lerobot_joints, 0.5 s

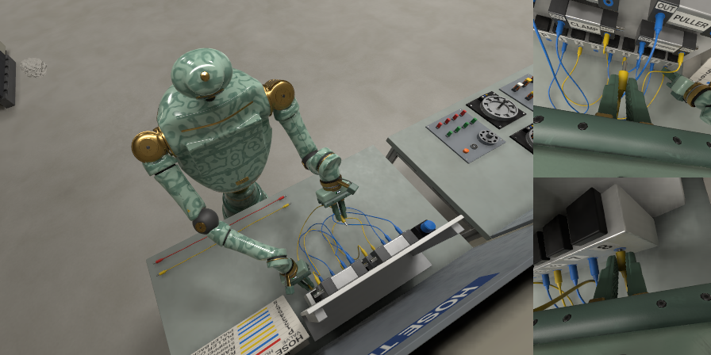R joints 52 -4 -63 42 40 -41 68, 615 48 62, 59 35 -73, 0 -90 -43, 12. L joints 33 13 -11 124 75 -152 81, 493 229 317, 62 0 -78, 0 -100 0, 12. Torso joints 469. Base. Camera 674 -94 1132, -47 18 -86, 46 88 -6
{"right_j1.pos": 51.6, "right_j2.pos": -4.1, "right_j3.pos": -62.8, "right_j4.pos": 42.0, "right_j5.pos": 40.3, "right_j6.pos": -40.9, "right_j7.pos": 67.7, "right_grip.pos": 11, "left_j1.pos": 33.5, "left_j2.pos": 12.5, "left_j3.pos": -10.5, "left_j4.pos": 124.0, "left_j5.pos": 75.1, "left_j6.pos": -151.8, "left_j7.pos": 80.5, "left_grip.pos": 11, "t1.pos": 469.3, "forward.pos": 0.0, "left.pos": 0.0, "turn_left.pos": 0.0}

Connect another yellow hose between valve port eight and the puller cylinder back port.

{"right_j1.pos": 50.9, "right_j2.pos": -3.6, "right_j3.pos": -62.6, "right_j4.pos": 43.3, "right_j5.pos": 36.5, "right_j6.pos": -39.9, "right_j7.pos": 70.2, "right_grip.pos": 0, "left_j1.pos": 33.6, "left_j2.pos": 12.6, "left_j3.pos": -10.6, "left_j4.pos": 123.7, "left_j5.pos": 74.9, "left_j6.pos": -151.4, "left_j7.pos": 80.3, "left_grip.pos": 0, "t1.pos": 469.4, "forward.pos": 1.1, "left.pos": 0.2, "turn_left.pos": 0.0}
